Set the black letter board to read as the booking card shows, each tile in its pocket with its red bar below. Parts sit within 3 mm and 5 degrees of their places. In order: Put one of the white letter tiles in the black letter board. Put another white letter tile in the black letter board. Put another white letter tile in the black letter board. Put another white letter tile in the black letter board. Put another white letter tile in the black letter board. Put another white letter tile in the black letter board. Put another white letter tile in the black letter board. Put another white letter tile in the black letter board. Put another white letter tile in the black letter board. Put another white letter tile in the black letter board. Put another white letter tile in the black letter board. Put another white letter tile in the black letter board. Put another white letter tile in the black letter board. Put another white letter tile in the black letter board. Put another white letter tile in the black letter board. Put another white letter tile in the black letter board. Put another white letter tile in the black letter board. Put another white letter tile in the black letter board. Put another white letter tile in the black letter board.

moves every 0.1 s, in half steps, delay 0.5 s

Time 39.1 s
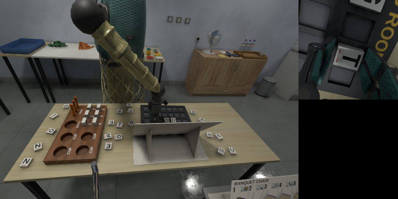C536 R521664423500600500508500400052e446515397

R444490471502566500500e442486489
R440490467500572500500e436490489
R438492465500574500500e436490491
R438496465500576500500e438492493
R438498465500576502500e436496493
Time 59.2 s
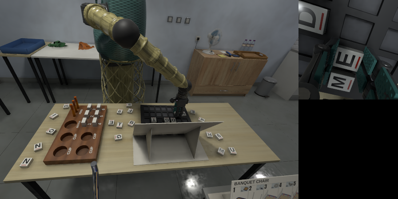C536 R565664443499600500492500600041e478530411

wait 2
R496482500e490488494
R486464498
R460460490
R430468483500500500506e442460467
R406474475e426462461
R390484471e418462461
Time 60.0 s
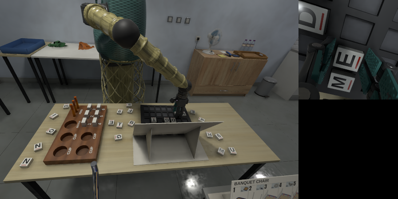C536 R565664443499600500492500600052e477529411

R382490469e412462463
R380494469e408470465
R378498469e406474469
R378500469e406476473
R378502469e404480477
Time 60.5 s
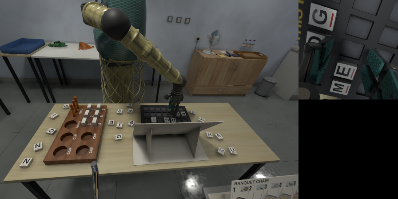C536 R552655440500600500493500600058e466520405

R380498469e402478481
R380500471e400482485
R380500469e396482489
R380500469e392480493
R382500469e394484499
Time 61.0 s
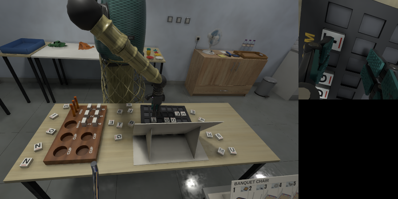C536 R520654431500600500492500600058e441512396

R386502469e398486503
R390506473e402490507
R402510475e416494509
R414514477e426498509
R430516481e442506509
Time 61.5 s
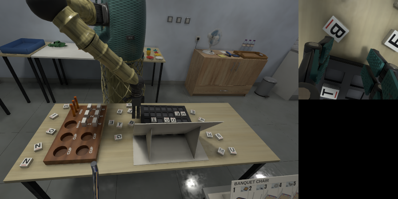C536 R487654423500600500492500600058e412506392

R446520487
R466522492
R482522494
R492516498
hold
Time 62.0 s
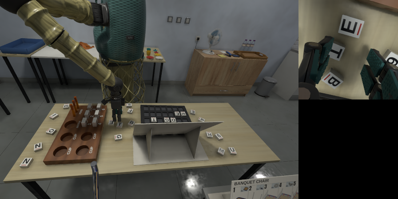C536 R459656416500600500492500600058e386504394

hold
hold
hold
hold
R502498500
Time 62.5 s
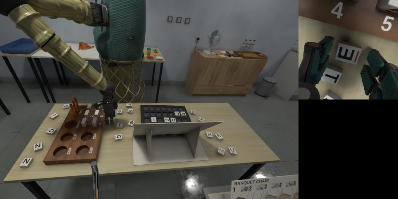C536 R450662414500600500492500600058e380507395

R502498502
hold
hold
hold
R502514500500498500500
R502526500
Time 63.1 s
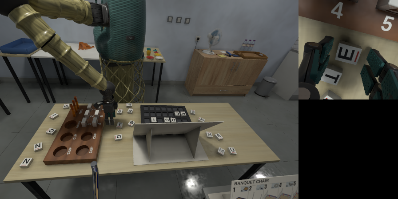C536 R450661414500600500492500600058e380507395

R500526500500498500500
R500520500
hold
hold
hold
R500500500500500500476
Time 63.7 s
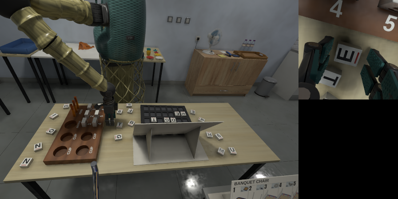C536 R450664414499600500492500600058e382509394

hold
hold
hold
hold
hold
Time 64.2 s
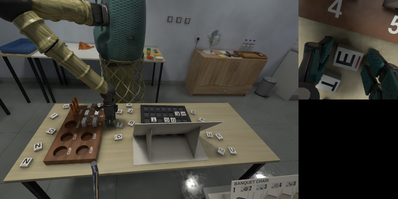C536 R450667414500600500491500600058e383511394

hold
R502500500500500500490
hold
hold
hold
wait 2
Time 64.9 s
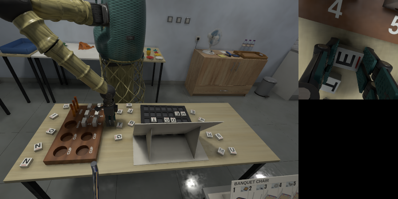C536 R450667414500600500491500600041e383511394

R500478502e492486504
R506456502e490466506
R530446510e510462504
R558448519500500502500e540468498
R590458525e574480493
R614470531e596490489
R624484535e614504491
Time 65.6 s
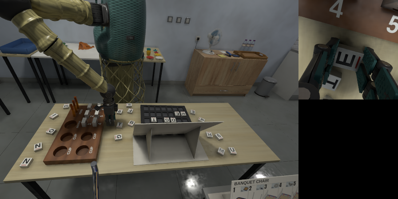C536 R450662414500600500491500600041e381508395

R626492537e616514495
R624498535e612518499
R626498535e612518505
R626500535e608520509
R626498535500502498500e606522515
